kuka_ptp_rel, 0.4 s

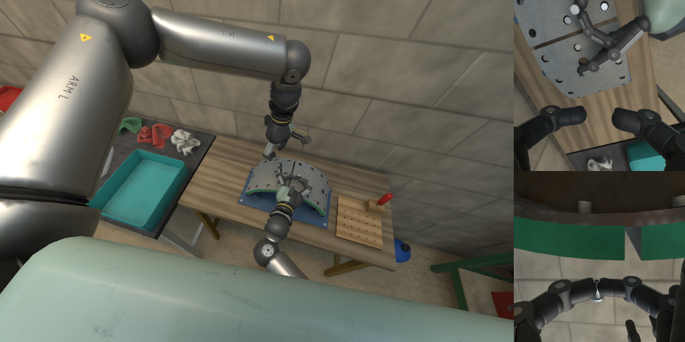R joints -6 1 -52 97 67 -6 -94, 527 -78 1039, 95 -26 -15, 26 97 -2, 0, tips 0 -12 129, 23 87 141, 0 6 131, -23 79 144. L joints 107 9 -111 89 -72 16 139, 537 17 1152, 0 0 -100, -87 50 0, 22, tips 0 20 129, 23 -103 129, 0 -19 131, -23 -100 131. Torso joints 933. Base. Head 10 56. Camera 125 12 1647, 55 10 -83, 17 -98 0

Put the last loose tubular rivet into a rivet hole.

R: PTP_REL {A1 -0.01, A2 0.09, A3 0.04, A4 0.07, A5 -0.04, A6 -0.06, A7 0.07}
L: PTP_REL {A1 -1.43, A2 -4.26, A3 0.64, A4 -3.14, A5 -0.13, A6 -0.26, A7 1.37}
L: GRIP(21.3)
